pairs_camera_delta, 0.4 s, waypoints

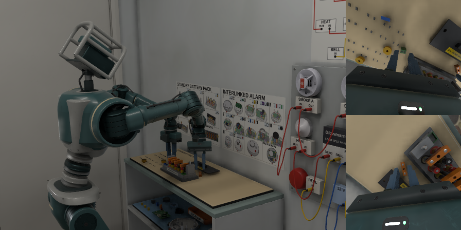R 126 242 1864, 2 100 -6, -100 3 3, 23. L -7 202 2043, 3 98 19, 70 11 -70, 27. Base. Camera 646, -3 -98 -19

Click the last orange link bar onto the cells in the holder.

R: position x=+1 y=+26 z=+5 rotation rx=+0.0 ry=+0.5 rz=+0.1 | base forward=+0 left=+0 turn_left=+0.0
